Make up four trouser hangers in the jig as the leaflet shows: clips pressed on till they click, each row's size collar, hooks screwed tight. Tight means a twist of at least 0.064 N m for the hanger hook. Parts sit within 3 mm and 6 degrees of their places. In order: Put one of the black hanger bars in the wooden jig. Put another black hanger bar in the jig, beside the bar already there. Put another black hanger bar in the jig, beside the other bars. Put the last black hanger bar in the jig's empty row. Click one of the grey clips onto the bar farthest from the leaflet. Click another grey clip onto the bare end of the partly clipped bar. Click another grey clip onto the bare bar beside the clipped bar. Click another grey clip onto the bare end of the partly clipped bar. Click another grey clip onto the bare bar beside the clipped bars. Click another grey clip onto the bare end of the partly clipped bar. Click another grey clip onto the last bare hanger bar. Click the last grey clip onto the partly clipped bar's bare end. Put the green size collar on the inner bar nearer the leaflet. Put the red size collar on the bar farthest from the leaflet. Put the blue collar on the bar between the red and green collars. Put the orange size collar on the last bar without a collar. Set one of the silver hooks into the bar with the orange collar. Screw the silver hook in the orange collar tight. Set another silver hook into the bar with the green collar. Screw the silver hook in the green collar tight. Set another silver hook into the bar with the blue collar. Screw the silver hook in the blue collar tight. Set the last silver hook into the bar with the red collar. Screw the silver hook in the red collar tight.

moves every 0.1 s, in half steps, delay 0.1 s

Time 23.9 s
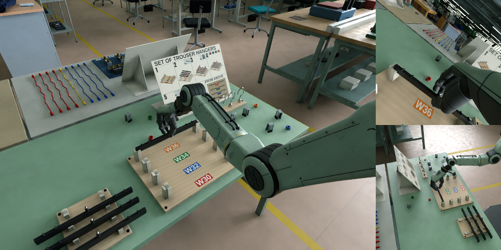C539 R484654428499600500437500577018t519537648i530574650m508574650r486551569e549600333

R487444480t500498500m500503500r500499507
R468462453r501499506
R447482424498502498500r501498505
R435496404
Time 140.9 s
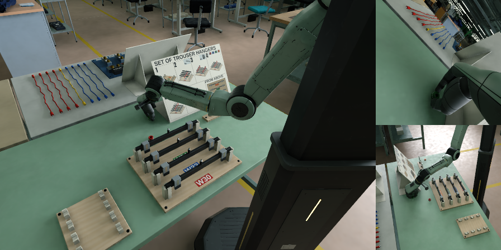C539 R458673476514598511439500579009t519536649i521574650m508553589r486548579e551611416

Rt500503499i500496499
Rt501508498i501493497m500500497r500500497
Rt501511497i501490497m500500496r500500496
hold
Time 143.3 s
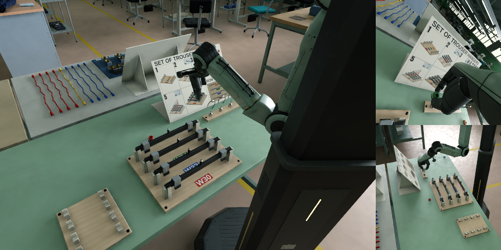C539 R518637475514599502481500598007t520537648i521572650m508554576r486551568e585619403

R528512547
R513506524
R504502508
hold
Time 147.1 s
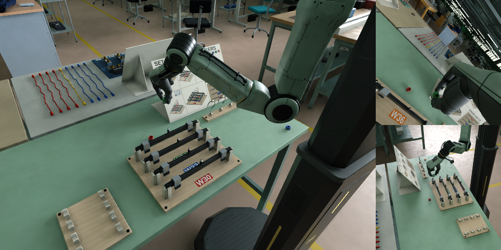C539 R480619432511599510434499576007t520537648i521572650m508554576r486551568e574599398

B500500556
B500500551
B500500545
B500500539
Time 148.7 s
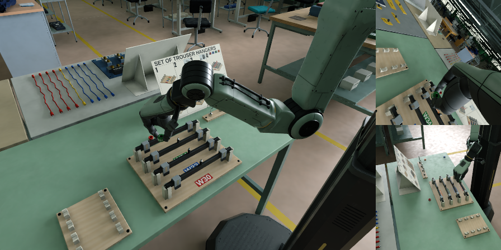C539 R487619377507599514412499548007t520537648i521572650m508554576r486551568e589599375

B452499516
B460500513
B470500510
B481500507
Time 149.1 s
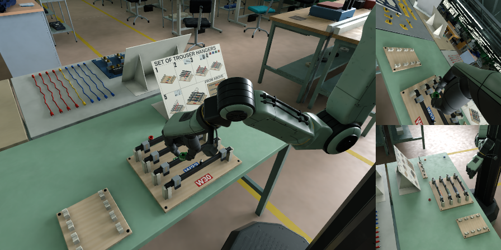C539 R502619361506599514411499545007t520537648i521572650m508554576r486551568e601599365

hold
hold
hold
hold
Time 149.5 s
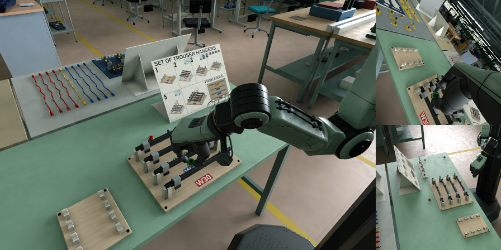C539 R505619357506599514410499544007t520537648i521572650m508554576r486551568e605599362

hold
hold
hold
hold
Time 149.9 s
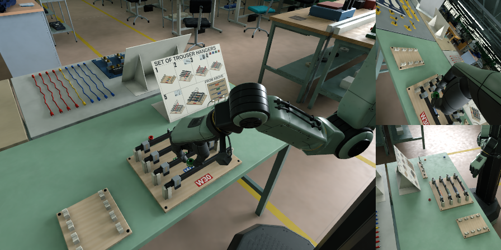C539 R505619357506599514410499544007t520537648i521572650m508554576r486551568e605599362

R495510526500502500500
R492518552500504500500
R487524582500510500500
R484530606500518500500
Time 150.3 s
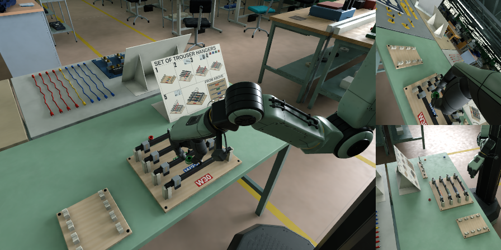C539 R504622365507599514411500546007t520537648i521572650m508554576r486551568e606599363

R482534619500524500500
R480534621502528500500
R480534621504534500500
R480538619504536500500
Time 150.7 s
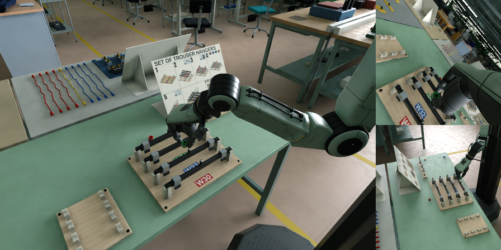C539 R500630391510599511422501562007t520537648i521572650m508554576r486551568e600599364

R482546607504534500500
R485554592504530500500
R490550558504520500500
R495540524
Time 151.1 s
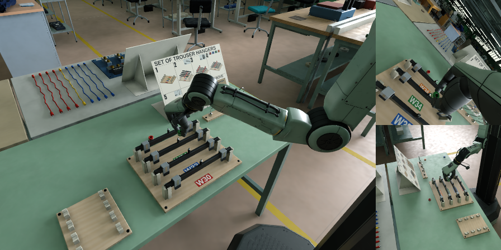C539 R497639411514599509437501578007t520537648i521572650m508554576r486551568e594598367

R500522504
hold
hold
R498500500500502500500
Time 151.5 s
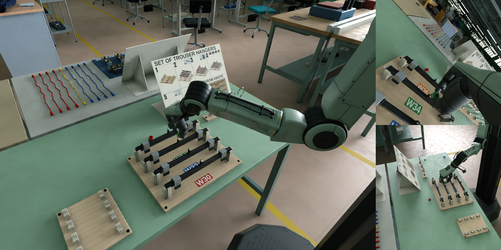C539 R496644414514598510440500580007t520537648i521572650m508554576r486551568e593598367

hold
hold
hold
R496510500
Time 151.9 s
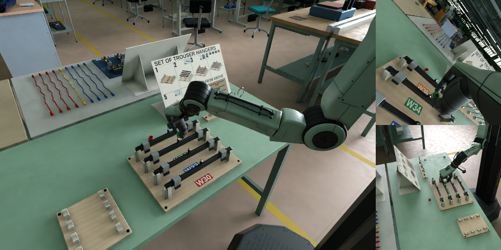C539 R496645415514598510441500580007t520537648i521572650m508554576r486551568e592598367

R492522500502498502500
R492526500
R498526500
R500524500
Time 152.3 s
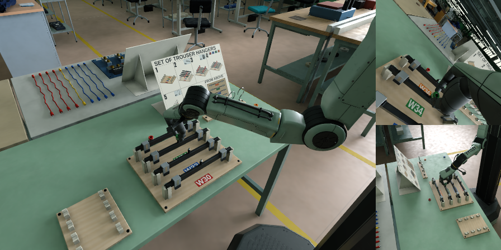C539 R495648415514598511440499580007t520537648i521572650m508554576r486551568e592598367

R502520500
R500512500
hold
hold
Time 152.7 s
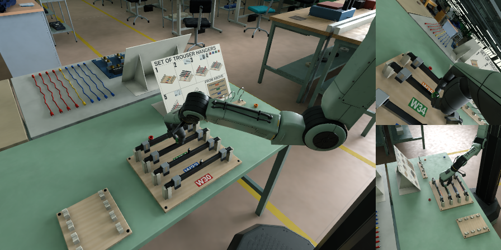C539 R495653415513598511440499580007t520537648i521572650m508554576r486551568e593598367

hold
R500498500t501504499i501495498
Rt500499500i500499500
R500498500i500501500
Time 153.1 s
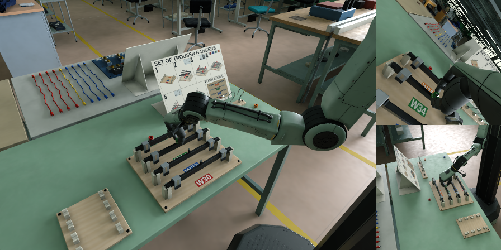C539 R495652415513599511440499580007t520537648i521572650m508554576r486551568e593598367

R500498500
R500498500t500499500i500501500
R500492500i500501500
R500472500t500495500i499505500m500500501r500500501
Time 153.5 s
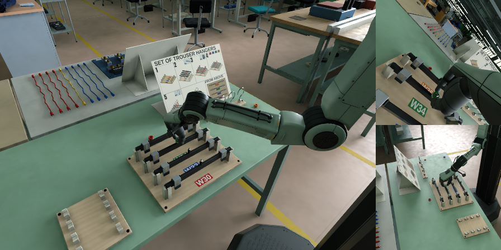C539 R495652415513599511440499580010t520535648i521574650m508554576r486551568e593598367

R498452502t500492500i499510499m500501504r500498506
R486444513496500502500t500492500i499510499m500498508r500499506
R467450531494500506500t500496500i499507500m500496507r500499506
R442478554492500510500m499499507r500499506
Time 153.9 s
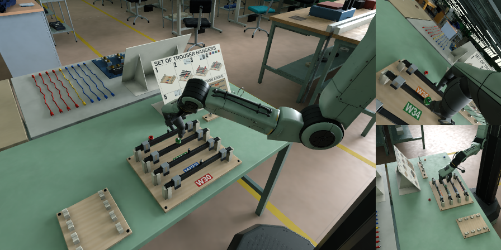C539 R492642417511599509440500580022t519527648i520583649m508553582r486550573e591598368

R423508569490500514500m499500506r500499505
R421536571490500514500m500502504r500499504
R430554564494500512500m500500503
R446562548498500508500
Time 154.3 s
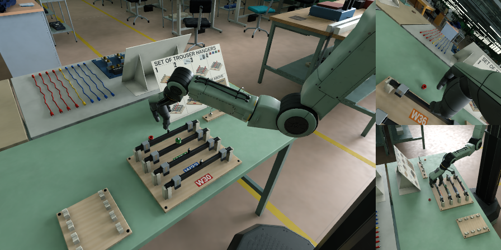C539 R474647432503600501440501580023t519527648i520585650m508553588r486549579e574592378

R461560535500500506500m500500501r500500501
R475546521
R488530512500500504500
R496516504
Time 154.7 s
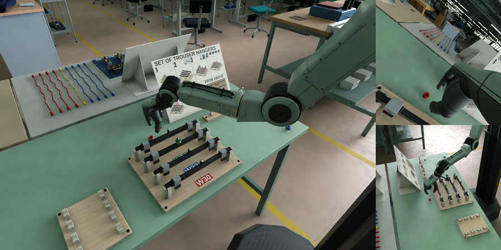C539 R468657437501600500440500580023t519527648i520585650m508552589r486549580e568589381

hold
hold
R500500500
hold
